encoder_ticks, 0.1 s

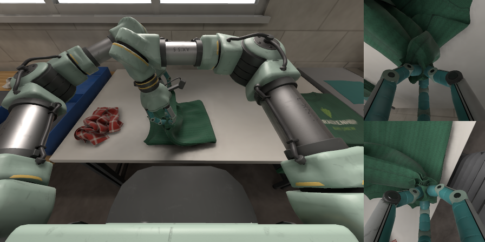R joints 103 -3 -86 93 -127 135 55, 401 54 961, 2 -24 -97, -99 15 -6, 5, tips 0 -8 145, 10 6 145, -9 6 145. L joints 94 27 -78 80 134 -104 -12, 579 74 961, 4 -35 -94, 16 93 -34, 4, tips 0 6 146, 10 -7 145, -9 -7 146. Torso joints 263. Base. Head 0 49. Camera 105 1 1296, 66 0 -75, 0 -100 0
3223,2018,1069,3110,605,3584,2676,5,0,-8,145,10,6,145,-9,6,145,3119,2351,1156,2954,3567,869,1910,4,0,6,146,10,-7,145,-9,-7,146,263,0,0,2048,2048,2602

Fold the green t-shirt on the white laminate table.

3208,1936,1005,3041,590,3584,2674,38,0,22,122,-25,-15,110,26,-16,109,3018,2435,1224,3014,3518,960,1821,43,0,-26,121,-25,15,111,28,16,108,263,0,0,2048,2049,2602
